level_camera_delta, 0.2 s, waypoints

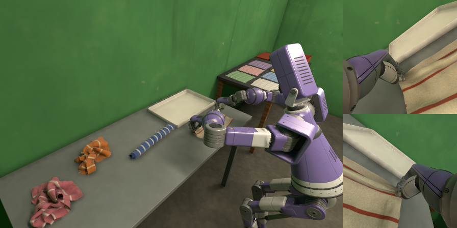R 387 818 1292, -15 98 13, -74 -20 65, 0, tips 14 35 125, 21 49 125, 6 51 126, -13 47 121. L 190 819 1064, -15 98 12, 74 19 -64, 0, tips 17 -38 125, 21 -51 126, 8 -50 127, -13 -47 121. Base. Camera 1702, 3 56 83, 100 -5 0

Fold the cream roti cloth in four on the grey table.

R477517520498500497500t505536483i498480491m499489493r500500500 L477516521501500500500t503464482i498520491m496512494r500499500 B500500500
